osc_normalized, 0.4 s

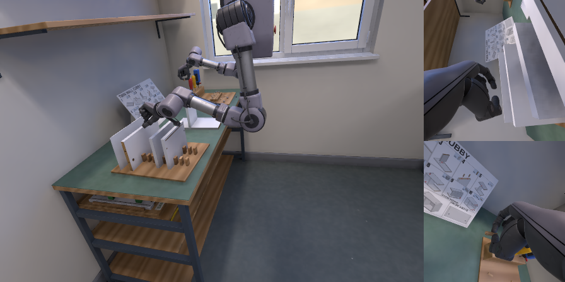R 528 -469 1039, 10 -16 -98, 94 -30 14, 0, tips 15 38 107, 21 53 109, 5 45 63, -12 43 56, -28 40 51. L 480 245 1026, 80 20 -57, -38 90 -21, 6, tips 16 -31 108, 22 -62 110, 5 -43 74, -11 -40 66, -27 -38 59. Base. Camera -100 1100 1417, 26 -84 -47, -97 -24 -11

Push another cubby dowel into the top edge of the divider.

[0.098, 0.150, 0.279, -0.224, -0.104, 0.357, 1.00, 0.000, 0.000, 0.000, 0.000, 0.000, 0.000, 0.000, 0.000, 0.000, 0.000, 0.000, 0.000, 0.000, 0.000, 0.000, 0.000, 0.000, 0.000, 0.000, 0.000, 0.000, 0.86, 0.000, 0.000, 0.000, 0.000, 0.000, 0.000, 0.000, 0.000, 0.000, 0.000, 0.000, 0.000, 0.000, 0.000, 0.000, 0.000, 0.000, 0.000]
